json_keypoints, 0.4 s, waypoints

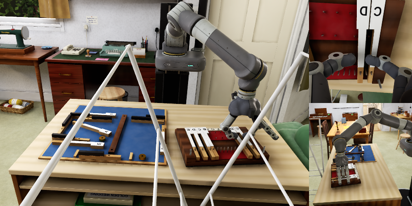R 712 248 55, -2 5 -100, -13 99 5, 18, tips 0 -21 158, 30 126 156, 0 20 161, -30 125 157. Base. Camera 1553 -67 570, -91 -3 -42, -4 100 3
{"arm": {"points": [714.5, 241.8, 174.4, 714.7, 228.7, 53.6, 709.8, 266.4, 55.5], "thumb": [0.0, -21.5, 158.3], "index": [30.3, 125.8, 155.9], "middle": [0.0, 19.9, 160.6], "ring": [-30.3, 125.3, 156.5]}, "base": [0.0, 0.0, 0.000]}

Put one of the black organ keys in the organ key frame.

{"arm": {"points": [715.3, 174.2, 203.8, 713.3, 159.6, 83.3, 715.2, 196.7, 84.5], "thumb": [0.0, -21.4, 158.4], "index": [30.3, 125.0, 156.0], "middle": [0.0, 18.6, 160.6], "ring": [-30.3, 125.2, 156.7]}}
